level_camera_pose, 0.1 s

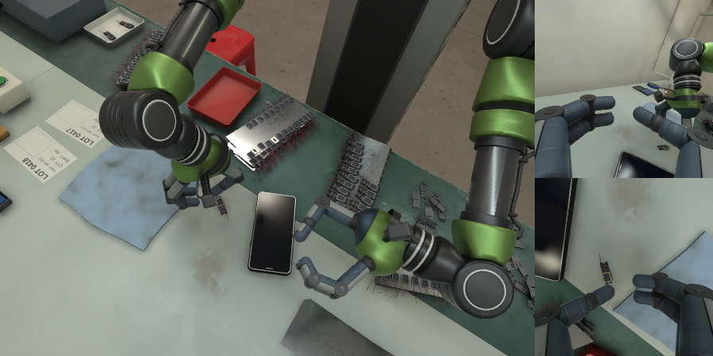R -63 583 331, -1 100 0, -95 -1 -32, 21, tips 0 -20 130, 12 19 130, -12 18 131. L 77 456 183, -99 4 -14, -15 -16 98, 22, tips 0 20 130, 12 -19 131, -12 -19 131. Camera 621, 7 84 54, 100 -9 0
R484646333499600500405499468021t500500500i500500500m500500500 L519614296401504486485484598022t500500500i500500500m500500500

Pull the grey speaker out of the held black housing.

R490648333500600500409500458022 L519614295401504485484484598022
